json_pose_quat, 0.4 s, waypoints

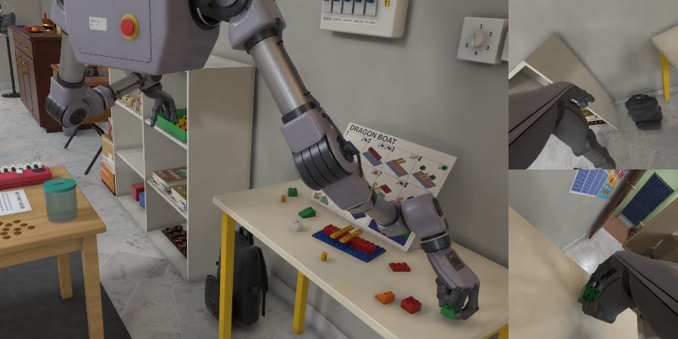R 223 -690 32, 0 0 -100, -34 -94 0, 25, tips 14 25 124, 22 65 126, 5 66 125, -11 41 62, -27 38 56. L 487 386 219, 0 0 -100, -100 0 0, 96, tips 15 12 123, 26 -105 124, 5 -106 125, -16 -106 122, -40 -102 103. Base. Camera -751 -734 647, 81 48 -34, 52 -85 5
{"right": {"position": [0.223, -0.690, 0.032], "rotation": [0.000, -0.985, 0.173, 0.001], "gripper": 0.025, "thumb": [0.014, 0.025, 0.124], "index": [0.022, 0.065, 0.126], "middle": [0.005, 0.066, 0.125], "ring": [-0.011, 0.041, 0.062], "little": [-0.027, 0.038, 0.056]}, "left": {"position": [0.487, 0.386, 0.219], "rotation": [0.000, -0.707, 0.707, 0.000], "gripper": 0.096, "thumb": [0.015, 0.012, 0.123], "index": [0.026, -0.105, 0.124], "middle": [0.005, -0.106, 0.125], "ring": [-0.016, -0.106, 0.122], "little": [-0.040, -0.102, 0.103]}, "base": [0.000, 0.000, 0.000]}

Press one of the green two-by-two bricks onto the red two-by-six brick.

{"right": {"position": [0.281, -0.609, 0.059], "rotation": [-0.001, -0.986, 0.164, 0.000], "gripper": 0.011, "thumb": [0.019, 0.062, 0.109], "index": [0.020, 0.045, 0.118], "middle": [0.005, 0.049, 0.118], "ring": [-0.011, 0.041, 0.058], "little": [-0.027, 0.038, 0.053]}}
